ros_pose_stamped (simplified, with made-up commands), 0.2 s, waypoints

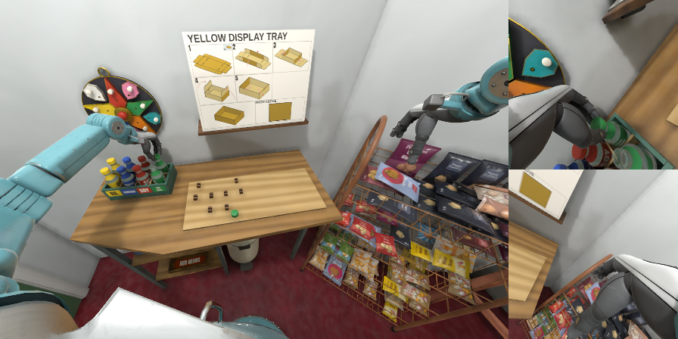R 565 -254 338, 0 0 -100, 100 0 0, 96, tips 15 -12 123, 21 106 124, 4 106 125. L 542 561 146, 0 0 -100, -98 -22 0, 21, tips 15 -28 124, 21 -65 125, 4 -63 125. Base. Camera 123 22 595, 69 19 -70, 26 -96 0
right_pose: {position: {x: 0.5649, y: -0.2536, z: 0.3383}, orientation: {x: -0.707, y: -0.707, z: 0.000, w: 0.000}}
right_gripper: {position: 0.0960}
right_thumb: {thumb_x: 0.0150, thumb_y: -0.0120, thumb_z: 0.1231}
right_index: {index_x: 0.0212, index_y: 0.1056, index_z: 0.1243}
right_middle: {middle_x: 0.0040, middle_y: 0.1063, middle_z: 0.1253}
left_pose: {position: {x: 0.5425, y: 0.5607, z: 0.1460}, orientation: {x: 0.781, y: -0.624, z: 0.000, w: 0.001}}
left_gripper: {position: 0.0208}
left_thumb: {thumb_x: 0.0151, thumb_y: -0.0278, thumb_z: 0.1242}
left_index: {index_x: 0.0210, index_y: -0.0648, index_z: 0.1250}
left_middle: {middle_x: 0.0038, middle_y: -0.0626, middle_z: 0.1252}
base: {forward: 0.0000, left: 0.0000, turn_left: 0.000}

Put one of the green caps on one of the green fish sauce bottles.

right_pose: {position: {x: 0.5651, y: -0.2536, z: 0.3382}, orientation: {x: -0.707, y: -0.707, z: 0.000, w: 0.000}}
left_pose: {position: {x: 0.5425, y: 0.5607, z: 0.1440}, orientation: {x: 0.781, y: -0.624, z: 0.000, w: 0.001}}
left_gripper: {position: 0.0070}
left_thumb: {thumb_x: 0.0151, thumb_y: -0.0288, thumb_z: 0.1242}
left_index: {index_x: 0.0210, index_y: -0.0638, index_z: 0.1250}
left_middle: {middle_x: 0.0037, middle_y: -0.0616, middle_z: 0.1252}
base: {forward: 0.0001, left: -0.0002, turn_left: 0.000}
